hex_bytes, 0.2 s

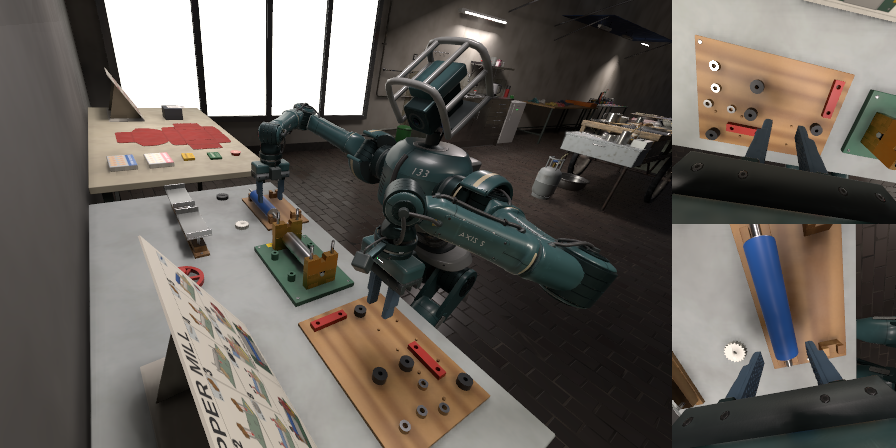R -170 446 961, 0 100 0, 83 0 56, 58. L 126 400 443, 0 100 0, -55 0 84, 33. Base. Camera 522, 5 48 88, 99 -11 0

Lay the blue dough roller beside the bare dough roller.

8B67FB854800800800785800800800800800800B31800800800
